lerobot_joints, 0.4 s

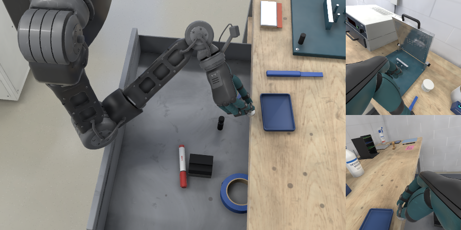R joints 1 4 -36 123 -51 -106 122, 459 -160 981, 69 1 -73, -3 -100 -4, 2, tips 15 37 125, 22 55 126, 4 54 125, -12 48 122. L joints 95 36 -78 122 58 -101 151, 515 57 1225, 42 -49 -76, -56 -80 21, 96, tips 15 12 123, 21 -106 124, 4 -106 125, -13 -107 122. Torso joints 412. Camera 346 -760 1881, -7 52 -85, 99 12 -1
{"right_j1.pos": 0.8, "right_j2.pos": 4.0, "right_j3.pos": -36.4, "right_j4.pos": 123.1, "right_j5.pos": -51.4, "right_j6.pos": -106.0, "right_j7.pos": 121.8, "right_grip.pos": 3, "right_thumb_x.pos": 14.5, "right_thumb_y.pos": 36.9, "right_thumb_z.pos": 124.5, "right_index_x.pos": 22.1, "right_index_y.pos": 55.1, "right_index_z.pos": 126.2, "right_middle_x.pos": 4.5, "right_middle_y.pos": 53.6, "right_middle_z.pos": 124.6, "right_ring_x.pos": -12.3, "right_ring_y.pos": 48.2, "right_ring_z.pos": 121.8, "left_j1.pos": 95.2, "left_j2.pos": 36.3, "left_j3.pos": -77.8, "left_j4.pos": 121.9, "left_j5.pos": 58.4, "left_j6.pos": -101.0, "left_j7.pos": 150.9, "left_grip.pos": 100, "left_thumb_x.pos": 15.0, "left_thumb_y.pos": 12.0, "left_thumb_z.pos": 123.1, "left_index_x.pos": 21.1, "left_index_y.pos": -105.7, "left_index_z.pos": 124.2, "left_middle_x.pos": 4.0, "left_middle_y.pos": -106.2, "left_middle_z.pos": 125.3, "left_ring_x.pos": -12.5, "left_ring_y.pos": -106.9, "left_ring_z.pos": 121.6, "t1.pos": 411.6}

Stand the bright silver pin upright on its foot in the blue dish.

{"right_j1.pos": 9.7, "right_j2.pos": 3.2, "right_j3.pos": -31.3, "right_j4.pos": 115.4, "right_j5.pos": -36.3, "right_j6.pos": -97.5, "right_j7.pos": 111.2, "right_grip.pos": 0, "right_thumb_x.pos": 18.5, "right_thumb_y.pos": 47.9, "right_thumb_z.pos": 121.5, "right_index_x.pos": 20.8, "right_index_y.pos": 45.9, "right_index_z.pos": 122.8, "right_middle_x.pos": 4.5, "right_middle_y.pos": 52.6, "right_middle_z.pos": 124.6, "right_ring_x.pos": -12.3, "right_ring_y.pos": 48.1, "right_ring_z.pos": 121.8, "left_j1.pos": 95.2, "left_j2.pos": 36.3, "left_j3.pos": -77.8, "left_j4.pos": 122.0, "left_j5.pos": 58.5, "left_j6.pos": -101.0, "left_j7.pos": 150.9, "left_grip.pos": 100, "left_thumb_x.pos": 15.0, "left_thumb_y.pos": 12.0, "left_thumb_z.pos": 123.1, "left_index_x.pos": 21.1, "left_index_y.pos": -105.7, "left_index_z.pos": 124.2, "left_middle_x.pos": 4.0, "left_middle_y.pos": -106.2, "left_middle_z.pos": 125.3, "left_ring_x.pos": -12.5, "left_ring_y.pos": -106.9, "left_ring_z.pos": 121.6, "t1.pos": 411.2}
